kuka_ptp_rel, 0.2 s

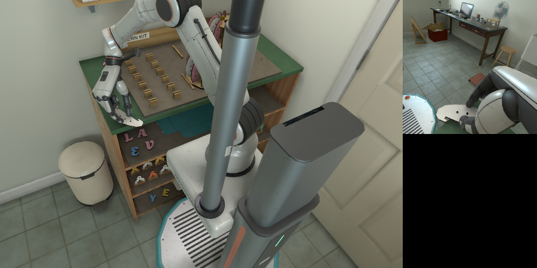R joints -18 39 93 4 95 -135, 446 238 895, -36 -20 -91, -45 89 -1, 9, tips 22 47 176, 22 91 178, 9 64 90, -14 61 80, -31 59 73. Torso joints 530. Base. Camera -352 417 1699, 54 -38 -75, -51 -86 7

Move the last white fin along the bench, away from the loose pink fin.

PTP_REL {A1 0.05, A2 0.34, A3 0.11, A4 0.22, A5 -0.48, A6 -0.08}
GRIP(0.0)
SET_middle({middle_x 0.3, middle_y -1.0, middle_z 1.6})
SET_ring({ring_x 0.0, ring_y -0.5, ring_z 1.1})
